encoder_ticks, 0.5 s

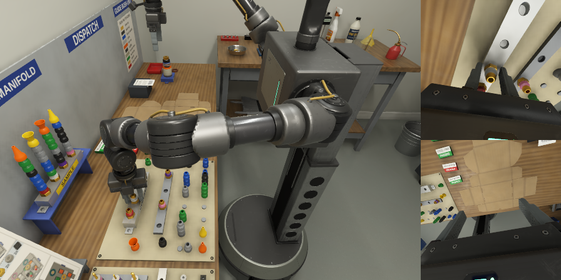R joints 141 20 -136 81 -78 50 136, 556 -288 395, 0 0 -100, 0 -100 0, 110. L joints 97 22 -120 75 -65 13 -115, 609 244 47, 0 0 -100, -98 -18 0, 36. Torso joints 755. Base. Camera 379 735 726, -4 -76 -65, -100 4 2
3655,2276,503,2964,1164,2617,3597,110,3150,2295,684,2903,1308,2195,739,36,755,0,0,2048

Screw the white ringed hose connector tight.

3656,2276,503,2964,1164,2617,3596,110,3107,2312,784,2878,1232,2145,1522,36,755,0,0,2048
